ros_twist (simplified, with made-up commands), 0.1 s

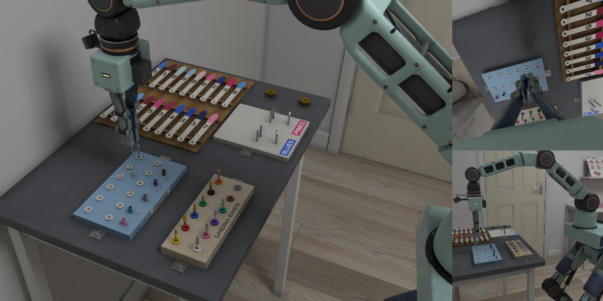R 647 -123 100, 1 0 -100, -16 -99 0, 3. Base. Camera 272 603 686, 19 -77 -61, -96 -26 2

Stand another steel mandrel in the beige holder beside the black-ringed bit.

twist: {linear: {x: -0.197, y: 0.035, z: 0.032}, angular: {x: 0.00, y: 0.00, z: 0.00}}
gripper: {position: 0.000}
cmd_vel: {linear: {x: 0.000, y: 0.000}, angular: {z: 0.00}}
